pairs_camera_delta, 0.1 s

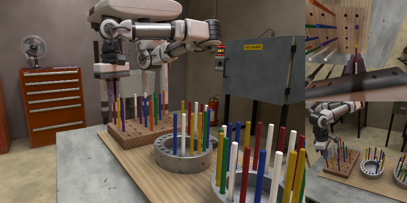R -132 -9 699, 1 97 24, -72 17 -67, 7. Base. Camera 289, -2 -97 -23

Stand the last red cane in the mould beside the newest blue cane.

position x=+0 y=-29 z=-7 grip=-7
